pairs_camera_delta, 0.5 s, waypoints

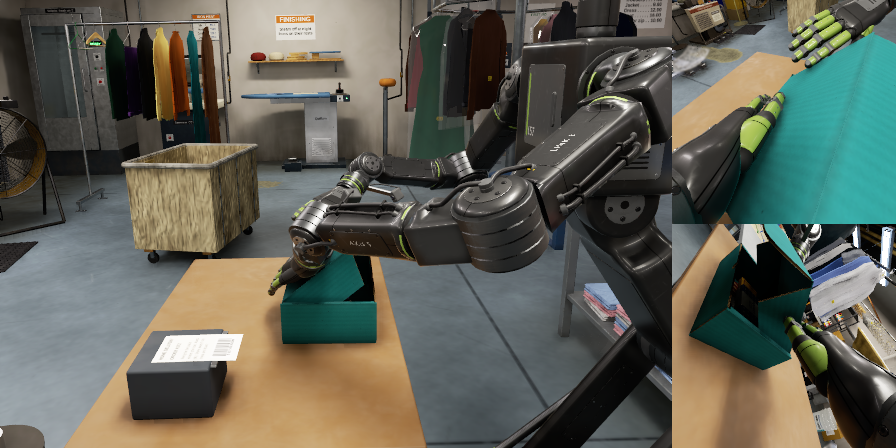R -31 46 1214, -42 91 8, -31 -6 -95, 30, tips 56 104 74, 26 144 97, 4 153 102, -18 145 97, -40 123 85. L -19 125 1008, 39 73 56, 72 14 -68, 30, tips 56 -104 74, 28 -144 95, 5 -153 102, -18 -145 97, -40 -123 85. Base. Camera 458, -2 -96 -28

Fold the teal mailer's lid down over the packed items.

R: position x=+22 y=-54 z=+2 rotation rx=-3.1 ry=+4.1 rz=-14.5 grip=-1 thumb thumb_x=+0 thumb_y=+0 thumb_z=+0 index index_x=+1 index_y=+1 index_z=-2 middle middle_x=+0 middle_y=+0 middle_z=+0 ring ring_x=+0 ring_y=+0 ring_z=+1 little little_x=+0 little_y=+0 little_z=-1 | L: position x=+2 y=+2 z=+0 rotation rx=-0.2 ry=+0.1 rz=+0.0 grip=-1 thumb thumb_x=-1 thumb_y=-1 thumb_z=+0 index index_x=+0 index_y=+2 index_z=+2 middle middle_x=-1 middle_y=+0 middle_z=+1 ring ring_x=+0 ring_y=+0 ring_z=+1 little little_x=+0 little_y=+0 little_z=+0 | base forward=+0 left=+0 turn_left=+0.0
